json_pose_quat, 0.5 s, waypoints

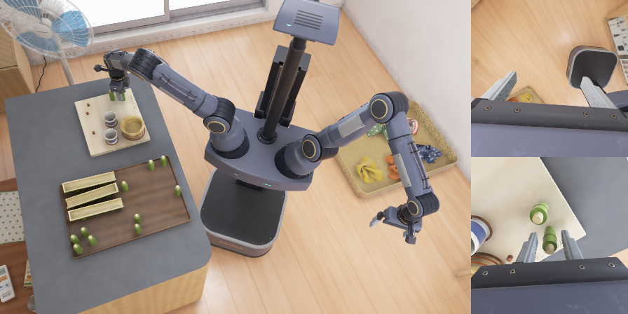R -57 -688 57, 0 0 -100, -99 -16 0, 40. L 306 497 275, 0 0 -100, 0 -100 0, 110. Camera 938 -37 1509, -51 -4 -86, -27 95 12
{"right": {"position": [-0.057, -0.688, 0.057], "rotation": [0.001, -0.762, 0.648, -0.001], "gripper": 0.040}, "left": {"position": [0.306, 0.497, 0.275], "rotation": [0.000, 1.000, 0.000, -0.001], "gripper": 0.110}}

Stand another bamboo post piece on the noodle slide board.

{"right": {"position": [-0.056, -0.686, 0.094]}, "left": {"rotation": [0.001, 1.000, 0.000, -0.001]}}
